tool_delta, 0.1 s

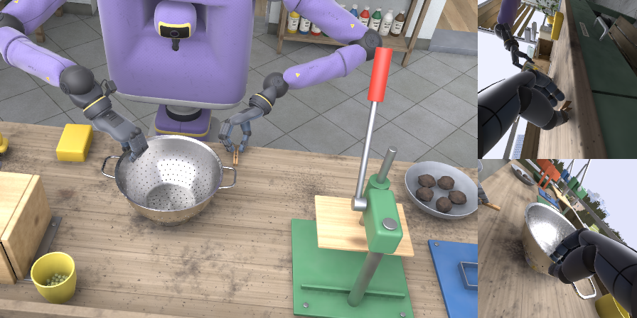R -185 781 817, 17 98 -11, 82 -20 -54, 0, tips 17 33 105, 26 47 106, 7 47 106. L 63 875 966, -2 78 -62, 92 26 30, 18, tips 16 -24 105, 26 -57 106, 7 -57 106. Camera 894, 6 69 72, 100 -8 0

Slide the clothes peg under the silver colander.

R500500500500500500501t501508497i500495497m500498499 L502501503500500500489t501492498i500505498m500502499
